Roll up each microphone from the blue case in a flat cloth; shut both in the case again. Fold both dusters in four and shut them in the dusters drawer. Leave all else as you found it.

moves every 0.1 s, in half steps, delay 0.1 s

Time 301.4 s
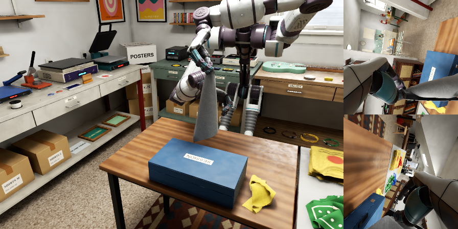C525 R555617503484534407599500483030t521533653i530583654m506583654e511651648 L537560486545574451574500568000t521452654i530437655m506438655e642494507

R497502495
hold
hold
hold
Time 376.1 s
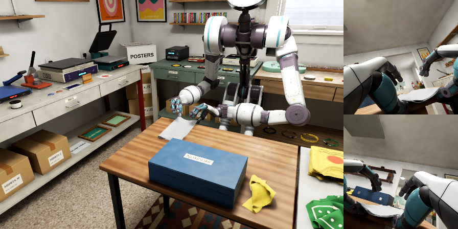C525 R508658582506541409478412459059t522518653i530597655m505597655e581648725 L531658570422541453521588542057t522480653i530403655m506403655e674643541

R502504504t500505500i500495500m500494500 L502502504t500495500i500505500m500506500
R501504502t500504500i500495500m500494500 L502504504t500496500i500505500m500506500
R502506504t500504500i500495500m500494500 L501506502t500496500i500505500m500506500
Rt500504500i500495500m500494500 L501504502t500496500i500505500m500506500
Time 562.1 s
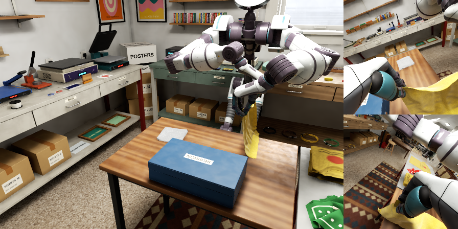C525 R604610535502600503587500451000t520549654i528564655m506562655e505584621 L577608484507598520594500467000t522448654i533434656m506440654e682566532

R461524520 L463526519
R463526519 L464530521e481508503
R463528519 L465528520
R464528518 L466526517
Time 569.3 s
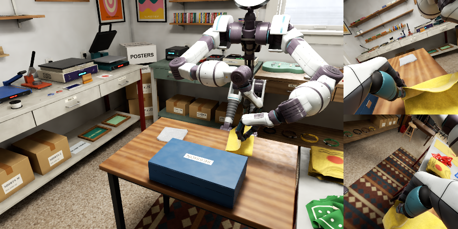C525 R604645540476596513590528466000t520549654i528564655m506562655e512592618 L583643487479594526594526480000t522448654i533434656m506440654e698591540

R520532494502500508500 L525540492503500510500
R515530494501500506500 L519536493502500508500e505516509
R510524497500500504500 L510526497501500506500
R505514497502500504500 L506518499
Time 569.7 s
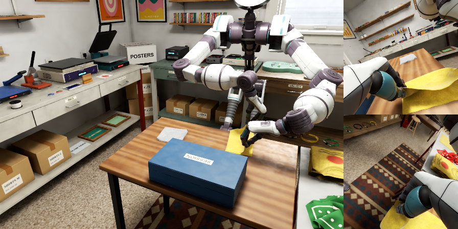C525 R607651539470594515588533467000t520549654i528564655m506562655e517594614 L588650485473592527592533481000t522448654i533434656m506440654e700596542

R504506498501500502500
hold
hold
L500500500
hold
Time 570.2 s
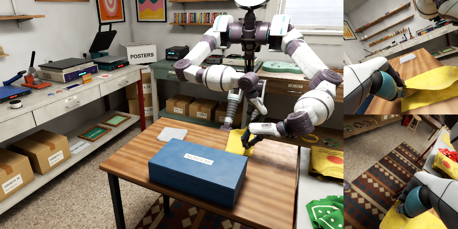C525 R608652539469594515588534467000t520549654i528564655m506562655e519594613 L588652485472592527592534480000t522448654i533434656m506440654e700597543

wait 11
R500502500 L502502499
R502504499 L502504499
R504510500 L504510498
R506514499 L504514498
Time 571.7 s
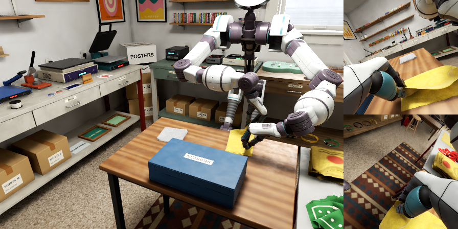C525 R608653539469594515588534467000t520549654i528564655m506562655e519594613 L589652485472592527592534480000t522448654i533434656m506440654e700597543

R506520499 L505518497
R507520496 L505518497
R505520497 L505518497
R505518497 L505516497
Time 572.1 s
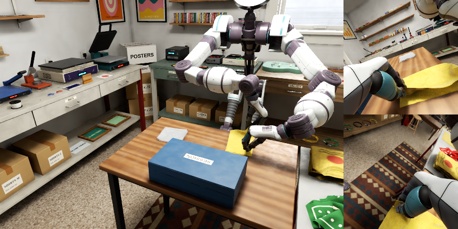C525 R609656538469594515588534467000t520549654i528564655m506562655e520596613 L589655484472592527592534480000t522448654i533434656m506440654e700599543

R504514498 L504512498
R504508500
L503502501
hold
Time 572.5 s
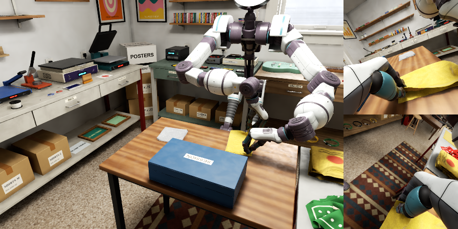C525 R610659538469594515588534467000t520549654i528564655m506562655e522597613 L590658484472592527592534480000t522448654i533434656m506440654e699600544

L500502500
hold
hold
hold
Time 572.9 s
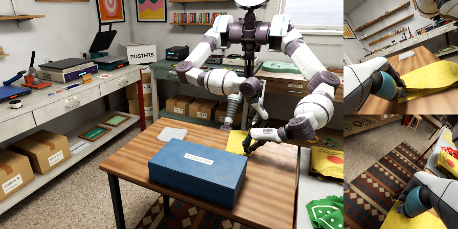C525 R610659538469594515588534467000t520549654i528564655m506562655e522597613 L590658484472592527592534480000t522448654i533434656m506440654e699600544

hold
R502500499t504526490i500481492m501491495 L504498500t502473489i496520492
R503498496t503517493i501489495m500498497 L506498499t501483493i496512495m500499499
R505498497t503500498i503505500m500510499 L506498499t500502498i498497499m500488501
R506498499t503488499i503512499m500517499 L505500497t499515499i498486500m500481501
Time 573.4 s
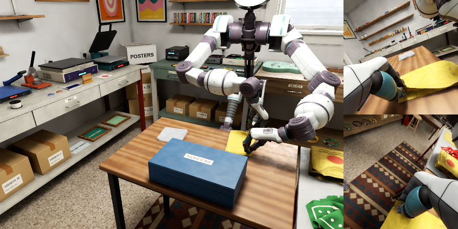C525 R610659538469594515588534467000t519549654i525565655m506563655e522597613 L591658484472592527592534480000t522448654i532433656m506440653e700599544

R507500501t501485500i502519500m500517500e502494495 L505500497t500518500i499485499m500483501
R506500499t500486501i501513500m500510501 L507500496i499488499m500489500
R508500498t500495501i501505500 L507500496t500506500i500497499m500496500
R508500498 L507500496t500501500
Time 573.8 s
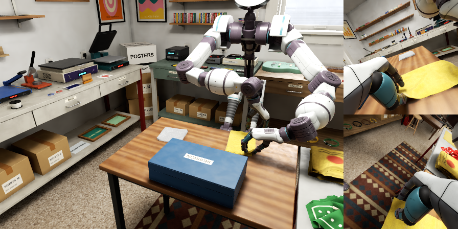C525 R612659538469594515588534467025t521536653i530582655m506581654e522597612 L592658483472592527592534480024t521464653i530419655m506420654e700599544

R509500500i500499500 L507500496i500501500
R511500499i500499500 L511500494
R515500499 L514500493
R517500498 L516500492
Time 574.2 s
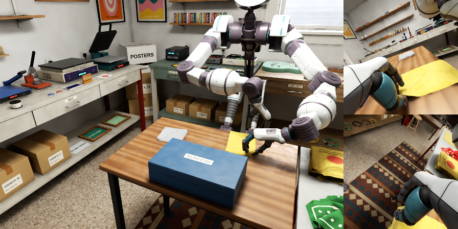C525 R614659538469594515588534467026t522535654i530581655m506581655e524597611 L594658482472592527592534480026t521465653i530419655m506419654e701599544

R521500496 L518500491
R521498498 L520498490
R521494498 L520490490e509488495
R517488498 L518482491e511486494
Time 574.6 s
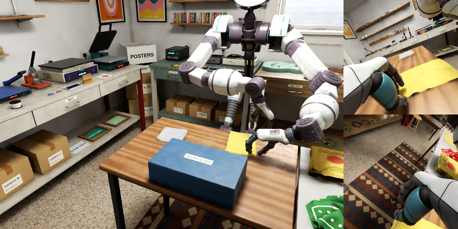C525 R618659537469594515588534467026t522535654i530581655m506581655e526597609 L597658481472592527592534480026t521465653i530419655m506419654e702599544

R515480499 L513470491e512484494
R512476501 L511466494e513486495
R509472500 L507460496e513484495
R504474498 L504462498e512484496
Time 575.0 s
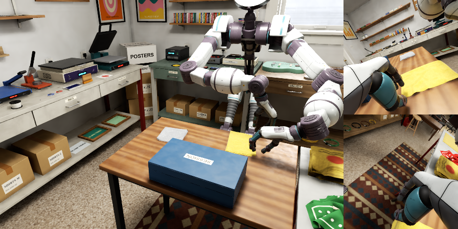C525 R621655537469594515588534467026t522535654i530581655m506581655e528596607 L600653479472592527592534480026t521465653i530419655m506419654e704596543

R502484499 L500476500e507490496
R500494500
hold
hold
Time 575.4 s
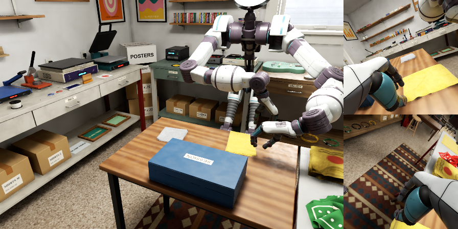C525 R621652537469594515588534467026t522535654i530581655m506581655e528594607 L601648479472592527592534480026t521465653i530419655m506419654e706594542

hold
hold
hold
Re495486496
Re490464489
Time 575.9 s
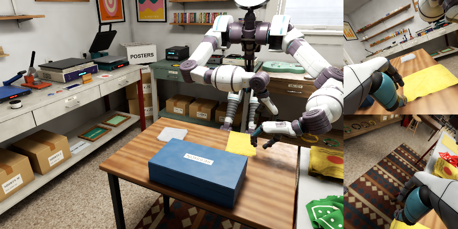C525 R621652537469594515588534467026t522535654i530581655m506581655e528594607 L601647479472592527592534480026t521465653i530419655m506419654e706594542

Re487446484
R500498500e487442484
Re489442483
Re492442484
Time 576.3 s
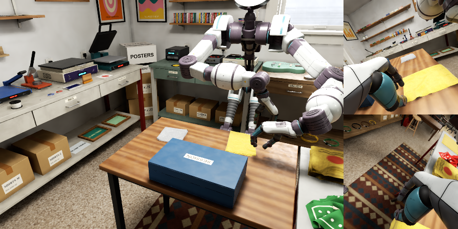C525 R621652537469594515588534467026t522535654i530581655m506581655e526585604 L600647479472592527592534480026t521465653i530419655m506419654e706594542

R500500500499502498500t500497500i500503500m500502500e491454491 Lt500503500i500496500m500497500
R499498503498504496500t500494500i500506500m500506500e489478501 L499498503500496500500t500507500i500493500m500493500
R498500510496510493500t500491500i500509500m500509500e478500514 L499500507499492498500t500510500i500490500m500490500
R495500516494516489500t500490500i500510500m500510500 L497498513498486496500t500511500i500490500m500490500
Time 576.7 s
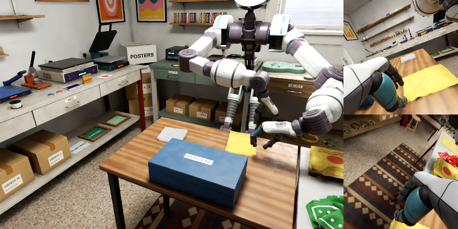C525 R621651537470594515588534466031t521532654i530584655m506584655e524576602 L600647479472592527592534481033t521468653i530415655m506415654e706594543

R493500522490520485500t500489500i500510500m500510500 L494496514497482495500t500511500i500490500m500490500
R491498527489524483500 L493496517498476492500t501511500i500489500m500490500
R491500531488528481500 L492496520498474492500t501511500i500489500m500489500
R491498530487530480500 L495496521496474493500t500511500i500489500m500489500
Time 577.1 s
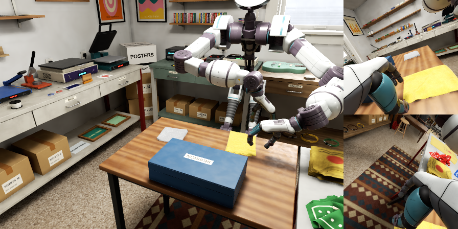C525 R621652541480597513585523453056t521520654i530596655m506596655e516580609 L599647481473593523595530492060t521482653i530402655m506402654e714594544

R491500531487530480500 L494496519496474493500t500511500i500490500m500489500
R491500531485528481500 L494496519496474493500t500511500i500490500m500489500e544478507
R491502531486528482500 L492496520496474493500t500510500i500491500m500491500e539474505
R491502531488528481500 L492496520496474493500e536474504
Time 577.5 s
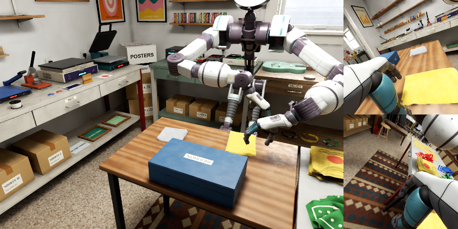C525 R620651547496600506575507435058t521519654i530597655m506597655e506587621 L598647485475595516597524509088t521496653i530388655m506387654e724591546

R492500533487528480500 L492496520497474495500e531474504
R492502533485528481500 L495498521497474495500m500499500
R491502531485528483500 L493496522496476493500
R491506531485528483500 L493500522498474492500
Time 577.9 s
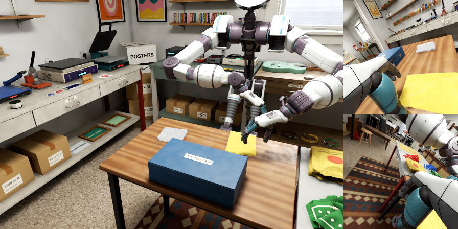C525 R619651553510599497561491421058t521519654i530597655m506597655e499597636 L597646488477597510594520527100t521503653i530382655m506382654e730585547

R491506530485526483500 L493502522498474492500
R487508527480526483500e497566589 L493502522499474494500
R486508525478526484500e503568593 L493502522499474494500
R485512523477524487500 L493504522498474492500
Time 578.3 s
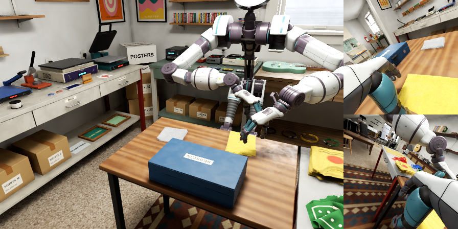C525 R617651558520597483543476413058t521519654i530597655m506597655e498609652 L596646493481598505589515543100t521503653i530382655m506382654e733582547

R484514522476524488500 L492506524498474492500
R481514521474522489500 L492506524499474494500
R479518520472522490500 L492510524499474494500
R480516517469522493500 L492508524499474494500
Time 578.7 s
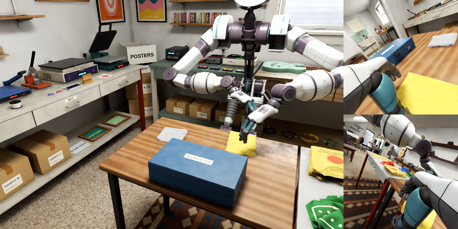C525 R614653561525590465526459413058t521519654i530597655m506597655e500623672 L594647497485599502580511558100t521503653i530382655m506382654e733583547

R480520517469522493500 L493510526501474493500
R479520515469522493500 L493510526501472493500
R478522514469522491500e576566616 L491510527501474493500e479516498
R479522515469524491500e589566616 L491512527501474493500e476516497
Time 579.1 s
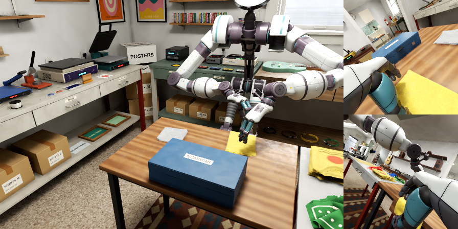C525 R610655564524579444510441420058t521518654i530597655m506597655e510637694 L593649502489599500569508572100t521503653i530382655m506382654e730587548

R479522515469524493500e606566618 L492512524499474494500e474518498
R481524515469522493500e619562612 L493514526501474493500
R480522513469522493500e623552603 L493512526501474493500
R480524513469522493500e619542587 L493512526501474493500
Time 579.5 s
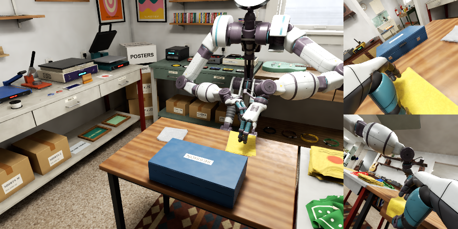C525 R605658566519565426495425433058t521518654i530597655m506597655e527648716 L592651507493600498554505584100t521503653i530382655m506382654e726591547

R481522512472522494500e597530562 L493512526501476493500
R483522511474520493500e563518535 L494512523501478493500
R486516507478518493500 L494510519501482493500
R492514506485512497500 L495508512500486496500
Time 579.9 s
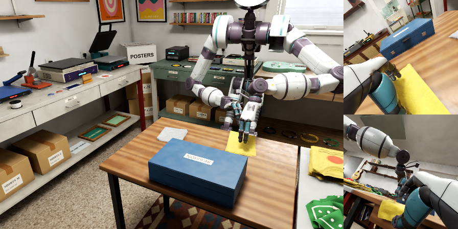C525 R601660568510548413483415450058t521518654i530597655m506597655e545654729 L591653512496600498539503592100t521503653i530382655m506382654e720595547

R496506502490508498500 L497504506500492496500
L499502503
R500502500
R500502500 L500500500500500500500
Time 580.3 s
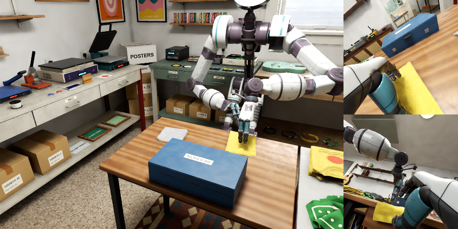C525 R600662569506541409478412459058t521518654i530597655m506597655e547655729 L590654514499600498533502594100t521503653i530382655m506382654e716597547

hold
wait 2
L500504500
L500506500
L500512500
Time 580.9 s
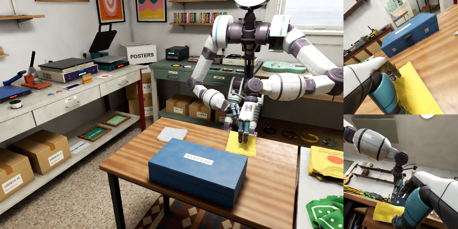C525 R600662569506541409478412458058t521518654i530597655m506597655e547655729 L590655514499600498533502594100t521503653i530382655m506382654e716597547

L500516500
L501520502502500499500
L501520502
L498516501
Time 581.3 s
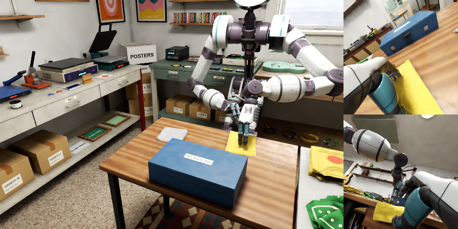C525 R600662569506541409478412458058t521518654i530597655m506597655e547655729 L590658514500600499533501594100t521503653i530382655m506382654e716598547

L498510501
L500504500
hold
hold
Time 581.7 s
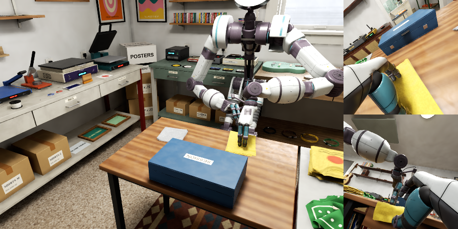C525 R600662569506541409478412458058t521518654i530597655m506597655e547655729 L590660514500600499533501594100t521503653i530382655m506382654e716599548

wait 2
L500502500
hold
L500504500
hold
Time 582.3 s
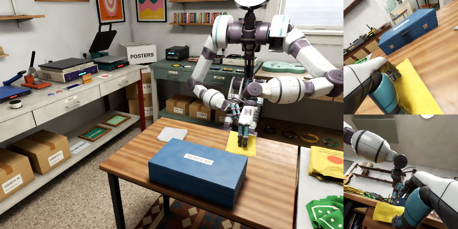C525 R600662569506541409478412458058t521518654i530597655m506597655e547655729 L590660514500600499533501594100t521503653i530382655m506382654e716600548

L498504501
hold
L500504500
hold
Lt500499500
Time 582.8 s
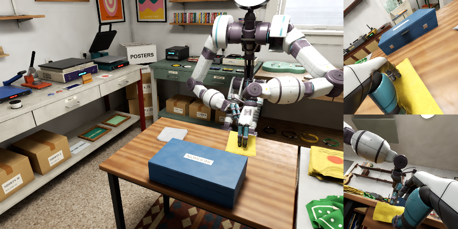C525 R600662569506541409478412458058t521518654i530597655m506597655e547655729 L590661514500600499533501594100t521502653i530382655m506382654e716600548

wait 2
L499502498502502499500
L498502496
L497502495502504499500
L496504493503504501500m501499501
L497504490503506501500
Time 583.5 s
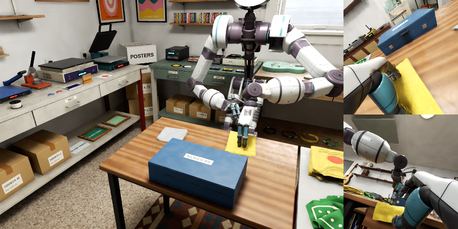C525 R600662569506541409478412458058t521518654i530597655m506597655e547655729 L590661513500600499535501594099t521502653i530382655m506382654e716600548

L496504488502508499500
L496504488502508499500
L496504488503508501500m500497501
L496504488503508501500
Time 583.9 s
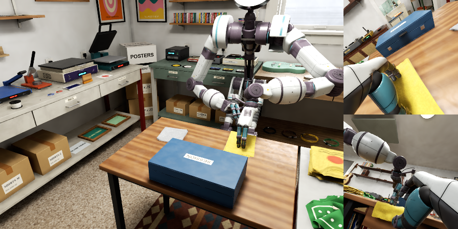C525 R600662569506541409478412458058t521518654i530597655m506597655e547655729 L589660511500600499539501592099t521502653i530382655m506383655e716599547

L496504488502508499500
L496504488502506499500m499498500
L497504490502506499500
hold
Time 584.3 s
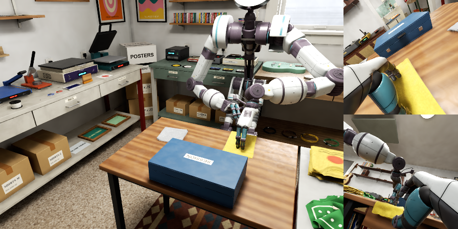C525 R600662569506541409478412458058t521518654i530597655m506597655e547655729 L588660509500600499543501590100t521502653i530382655m506382655e716598547

L500504496503504501500
Lm500498500
hold
L499504498m501498499
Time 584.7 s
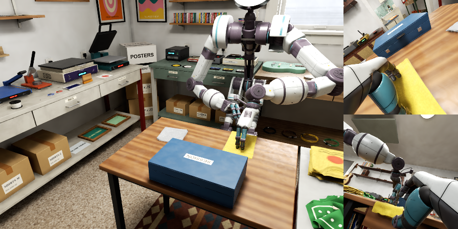C525 R600662569506541409478412458058t521518654i530597655m506597655e547655729 L588660508500600500545500589100t521502653i530382655m505382655e716598547

hold
hold
L500502500m500498500
hold
Lm500499501
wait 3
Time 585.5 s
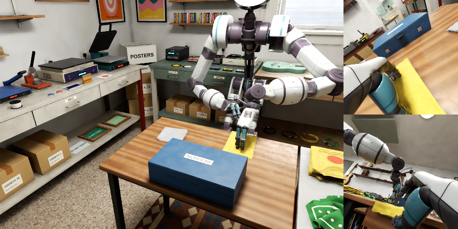C525 R600662569506541409478412458058t521518654i530597655m506597655e547655729 L588660508500600500545500589100t521502653i530382655m506381654e716598547

L499502498
L497504495
L496504493
L496502493
L496502493
L496504493
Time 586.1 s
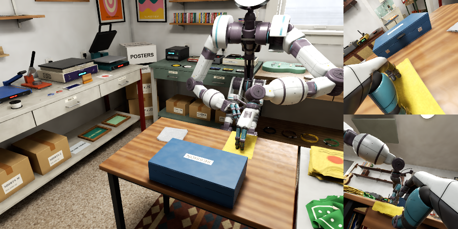C525 R600662569506541409478412458058t521518654i530597655m506597655e547655729 L588660507500600500545500589100t521502653i530382655m506381654e716598547

Lm500500501
L499502498
Lm500499500
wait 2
R499500498 L503494501500500500500t500498500i500502500m500502500
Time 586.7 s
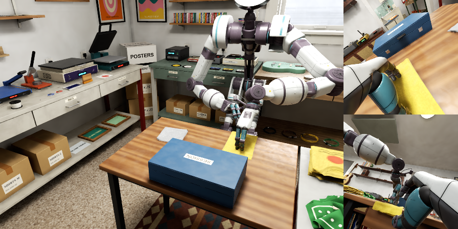C525 R600662569506541409478412458058t521518654i530597655m506597655e547655729 L587660506500600500545500589100t521502653i530382655m506382655e715598547

R498500496 L505484502496500502500t500494500i500506500m500506500
R498500492 L513464507493500504500t500491500i500509500m500509500
R497502490 L521452514490502507500t500490500i500510500m500510500
R496502488 L534450527484502513500t500490500i500510500m500510500
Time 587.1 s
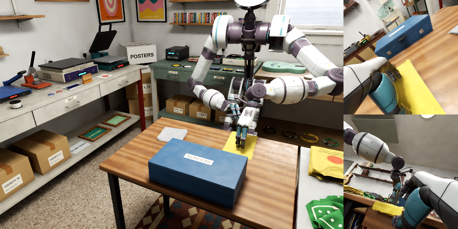C525 R599662568506541409478412458058t521518654i530597655m506597655e547655729 L588657507499600498545503589088t521496653i530388655m506388654e717597547

R496502488 L543458541482502518500t500490500i500510500m500511500e579490527
R497500486 L552470552480504522500t500491500i500505500m500505500e591494536
R497500486 L556476557478504523500t500498500i500505500m500505500e595496545
R494502485 L557488563479504524500t500498500e596500554
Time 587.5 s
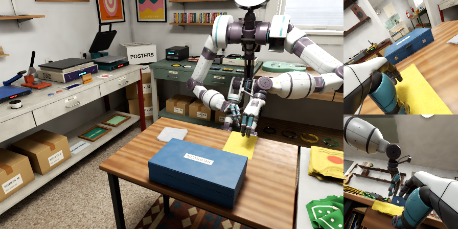C525 R599662565506541409478412459058t521518654i530597655m506597655e547656726 L596648513487598485546519587063t521484653i530400655m506400655e731595552

R494500485 L558490565478504527500t500498500i500503500m500502500e595498561
R495502487 L555498564478504527500t501487498i500508499m500504499e591500563
R495502487 L554502560477506525500t500499500i500499500m500501500
R495502487 L545510553477506525500i500497500m500499500
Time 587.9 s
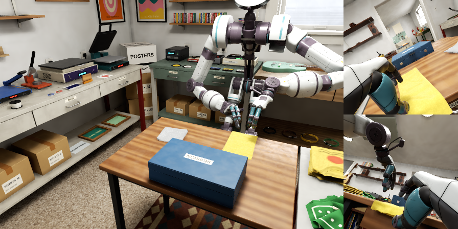C525 R598662562506541409478412458058t521518654i530597655m506597655e547656724 L606645525470591471543540581054t522479653i530405655m506403654e750595563

R494500485500500500500 L539518545475506526500i500496500
R496502484 L531528538475508526500m500499500
R494502485 L525538532474508524500
R495502487 L518546527474510524500e522526543
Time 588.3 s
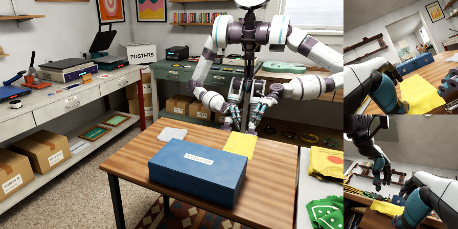C525 R597663559506541409478412458058t521518654i530597655m506597655e547657722 L614647534454578458538560571058t521481653i530403654m506402654e762596575

R495502487 L516550523474510524500
R496502484 L515550521474510524500
R497502486 L515552524475508522500
R495500487 L513548520477508521500
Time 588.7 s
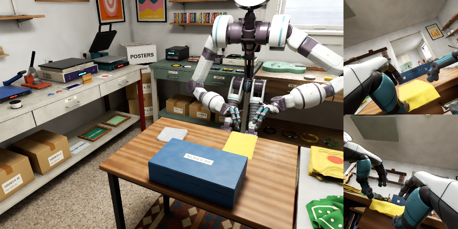C525 R596663557506541409478412458058t521518654i530597655m506597655e547657719 L617655538440562449531576557058t521481653i530403654m506402654e766602583

R496500488 L511542517481508519500
R496502493 L508532512487506514500
R498502496 L504520507491504509500
R499502498
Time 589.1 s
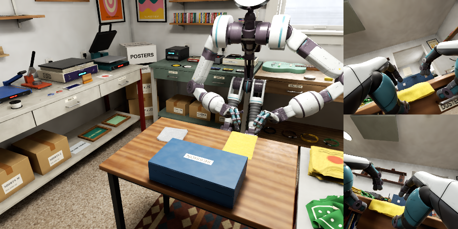C525 R595663554506541409478412458058t521518654i530597655m506597655e547658717 L619663542431546445523587544058t521481653i530403654m506402654e764609588

L501504502
hold
hold
R498500496 L498500496
R496502493 L495502491
